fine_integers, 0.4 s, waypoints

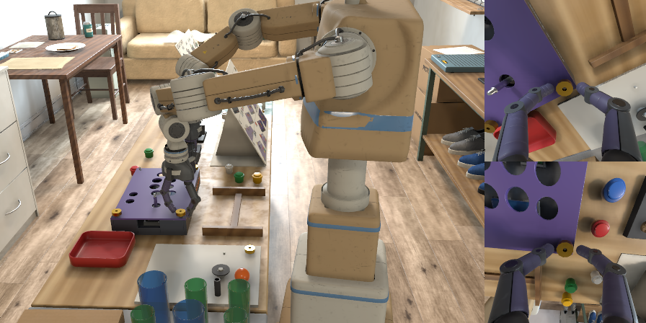R 466 -143 73, 0 0 -100, 22 -97 0, 33, tips 0 -25 146, 0 24 146. L 422 124 73, 0 0 -100, -94 33 0, 33, tips 0 25 146, 0 -25 147. Base. Camera 19 1211 749, 19 -88 -43, -98 -20 -2
46636,-14304,7334,31172,3524,-26,3255,0,-2492,14573,0,2423,14629,42203,12396,7287,-18193,25610,-13,3326,0,2504,14593,0,-2482,14654,0,0,0

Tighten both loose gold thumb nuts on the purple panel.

46633,-14315,7321,31182,3476,-26,2528,0,-2092,14573,0,2023,14629,42195,12320,7291,-18171,25622,22,2415,0,2004,14593,0,-1982,14654,-1,1,-3
